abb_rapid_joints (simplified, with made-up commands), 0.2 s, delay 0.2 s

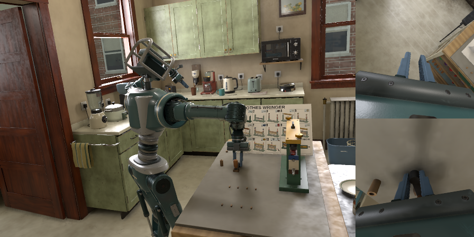R joints 92 64 -119 112 -97 79 12, 348 -337 28, -20 -15 -97, 61 -80 0, 22. L joints 118 73 -92 96 -86 75 10, 531 392 386, 63 -16 -76, -25 -97 0, 20. Torso joints 491. Base. Camera -637 -1426 655, 49 84 -23, 85 -52 -10
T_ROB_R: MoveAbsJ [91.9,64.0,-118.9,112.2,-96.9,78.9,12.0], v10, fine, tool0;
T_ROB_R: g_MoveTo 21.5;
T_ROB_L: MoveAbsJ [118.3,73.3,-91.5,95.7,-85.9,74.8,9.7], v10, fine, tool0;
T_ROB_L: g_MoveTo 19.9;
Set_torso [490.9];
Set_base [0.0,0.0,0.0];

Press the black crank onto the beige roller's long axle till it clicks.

T_ROB_R: MoveAbsJ [93.2,64.8,-118.2,113.2,-96.1,80.6,11.8], v30, fine, tool0;
T_ROB_R: g_MoveTo 0.0;
T_ROB_L: MoveAbsJ [118.3,73.4,-91.5,95.7,-85.9,74.8,9.6], v10, fine, tool0;
